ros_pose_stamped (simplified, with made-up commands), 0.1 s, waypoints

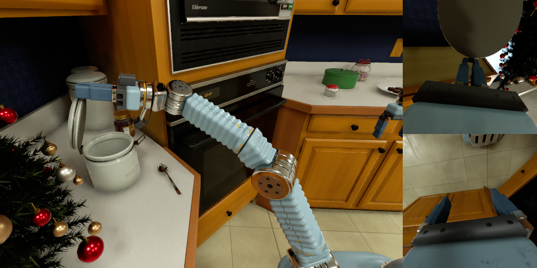R 425 -202 926, 0 0 -100, 0 100 0, 94. L 181 812 1181, -32 93 19, -95 -33 0, 12. Camera -270 540 1335, 86 0 -51, 0 -100 0
right_pose: {position: {x: 0.4245, y: -0.2022, z: 0.9260}, orientation: {x: 0.000, y: -1.000, z: 0.000, w: 0.001}}
right_gripper: {position: 0.0940}
left_pose: {position: {x: 0.1813, y: 0.8115, z: 1.1808}, orientation: {x: -0.517, y: 0.368, z: 0.629, w: 0.449}}
left_gripper: {position: 0.0120}

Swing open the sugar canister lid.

right_pose: {position: {x: 0.4247, y: -0.2031, z: 0.9253}, orientation: {x: 0.000, y: -1.000, z: 0.000, w: 0.001}}
left_pose: {position: {x: 0.1771, y: 0.8221, z: 1.1817}, orientation: {x: -0.523, y: 0.373, z: 0.626, w: 0.443}}
left_gripper: {position: 0.0109}
